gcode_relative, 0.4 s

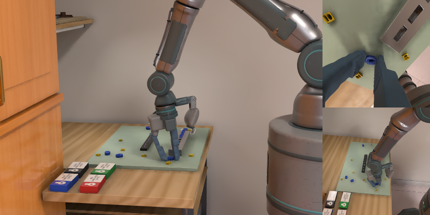R 484 7 24, -13 -10 -99, -79 -59 16, 22. Base. Camera -235 1508 536, 44 -87 -21, -89 -45 -1

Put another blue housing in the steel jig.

G91 G1 X-1.0 Y-0.8 Z3.3 A0.0 B0.0 C0.0 S26.4
